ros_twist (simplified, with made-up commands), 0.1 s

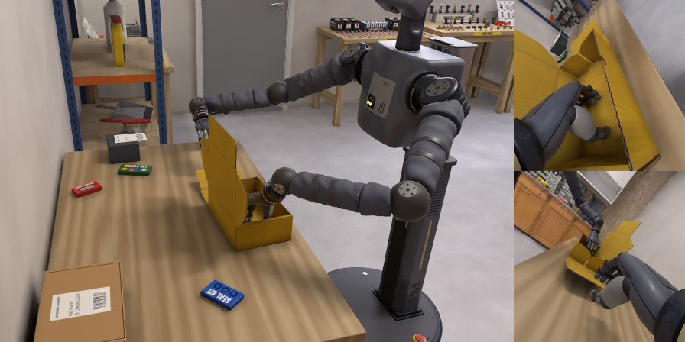R 561 -294 86, 0 55 -83, 0 83 55, 23, tips 15 27 124, 21 65 125, 4 66 125, -13 63 122, -28 65 109. L 535 98 17, 14 3 -99, -25 97 -1, 58, tips 13 -14 124, 20 -89 125, 4 -85 125, -13 -86 122, -27 -88 109. Base. Camera 928 1199 778, -30 -84 -45, -95 32 4

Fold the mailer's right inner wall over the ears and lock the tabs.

right_twist: {linear: {x: -0.004, y: 0.045, z: -0.137}, angular: {x: 0.16, y: -0.01, z: -0.01}}
right_gripper: {position: 0.017}
right_thumb: {thumb_x: 0.000, thumb_y: 0.011, thumb_z: 0.001}
right_index: {index_x: 0.000, index_y: 0.000, index_z: 0.000}
right_middle: {middle_x: 0.000, middle_y: 0.000, middle_z: 0.000}
right_ring: {ring_x: 0.000, ring_y: 0.000, ring_z: 0.000}
right_little: {little_x: 0.000, little_y: 0.000, little_z: 0.000}
left_twist: {linear: {x: 0.000, y: 0.000, z: 0.000}, angular: {x: 0.00, y: 0.00, z: 0.00}}
left_gripper: {position: 0.060}
left_thumb: {thumb_x: 0.000, thumb_y: 0.000, thumb_z: 0.000}
left_index: {index_x: 0.000, index_y: 0.000, index_z: 0.000}
left_middle: {middle_x: 0.000, middle_y: 0.000, middle_z: 0.000}
left_ring: {ring_x: 0.000, ring_y: 0.000, ring_z: 0.000}
left_little: {little_x: 0.000, little_y: 0.000, little_z: 0.000}
cmd_vel: {linear: {x: 0.000, y: 0.000}, angular: {z: 0.00}}
